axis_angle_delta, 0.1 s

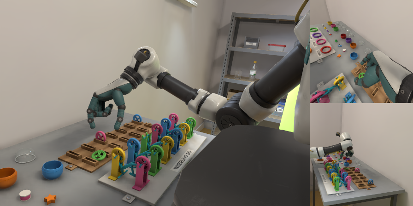R 494 -168 122, -27 36 -89, 82 57 -2, 31, tips 15 15 124, 15 79 125, 6 44 74, -10 40 66, -22 39 60. Base. Camera 87 286 359, 48 -84 -26, -85 -51 10

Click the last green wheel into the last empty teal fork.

position: 1.1 -0.4 -0.4; rotation: 0.42 0.30 -0.86 9.5; gripper: 3.2; thumb: 0.0 0.0 0.0; index: 0.0 0.1 0.0; middle: 0.0 0.0 0.0; ring: 0.0 0.0 -0.1; little: 0.1 0.0 -0.1
base: 0.0 0.0 0.0
